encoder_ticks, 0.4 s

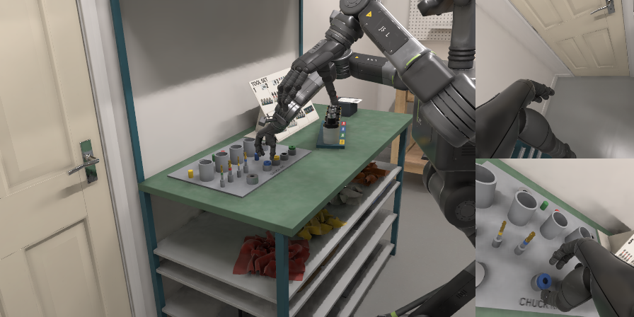R joints 100 42 -119 95 -123 75 -71, 547 -292 70, 0 0 -100, 70 -71 0, 44, tips 15 18 125, 24 77 126, 6 77 125, -10 40 66, -21 39 60. L joints 125 60 -79 110 86 -106 60, 408 293 422, 0 0 -100, -97 -25 0, 96, tips 15 12 123, 21 -106 124, 4 -106 125, -13 -107 122, -28 -104 102. Torso joints 332. Base. Camera 437 1245 668, 13 -92 -37, -99 -12 -5
3185,2527,696,3129,646,2902,1236,44,15,18,125,24,77,126,6,77,125,-10,40,66,-21,39,60,3466,2731,1154,3302,3029,846,2735,96,15,12,123,21,-106,124,4,-106,125,-13,-107,122,-28,-104,102,332,0,0,2048

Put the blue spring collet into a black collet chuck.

3177,2525,694,3127,639,2897,1242,46,15,16,125,24,78,126,6,78,125,-10,40,67,-21,39,60,3466,2731,1154,3302,3029,846,2735,96,15,12,123,21,-106,124,4,-106,125,-13,-107,122,-28,-104,102,332,0,0,2048
